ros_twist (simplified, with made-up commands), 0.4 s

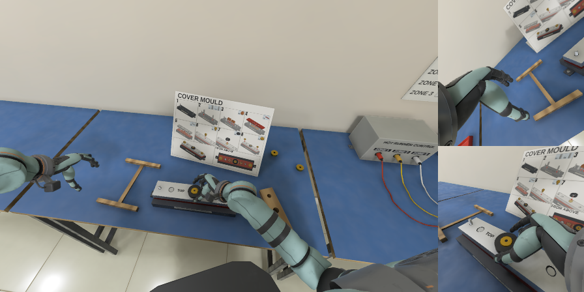R 423 -37 70, 12 71 -70, 99 -16 1, 39, tips 13 3 105, 12 74 106, 5 37 56. L 500 275 171, 1 -7 -100, -92 39 -4, 70, tips 13 2 104, 20 -81 105, 5 -81 106. Base. Head -16 45. Camera 98 -21 648, 64 -19 -74, -27 -96 2

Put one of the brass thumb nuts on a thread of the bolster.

right_twist: {linear: {x: -0.001, y: 0.000, z: 0.020}, angular: {x: 0.00, y: 0.00, z: 0.00}}
right_gripper: {position: 0.039}
right_thumb: {thumb_x: 0.000, thumb_y: 0.003, thumb_z: 0.000}
right_index: {index_x: 0.000, index_y: 0.000, index_z: 0.000}
right_middle: {middle_x: 0.000, middle_y: 0.002, middle_z: 0.006}
left_twist: {linear: {x: 0.000, y: 0.000, z: 0.000}, angular: {x: 0.00, y: 0.00, z: 0.00}}
left_gripper: {position: 0.070}
left_thumb: {thumb_x: 0.000, thumb_y: 0.000, thumb_z: 0.000}
left_index: {index_x: 0.000, index_y: 0.000, index_z: 0.000}
left_middle: {middle_x: 0.000, middle_y: 0.000, middle_z: 0.000}
cmd_vel: {linear: {x: 0.000, y: 0.000}, angular: {z: 0.000}}
head: {pan: 0.00, tilt: 0.00}
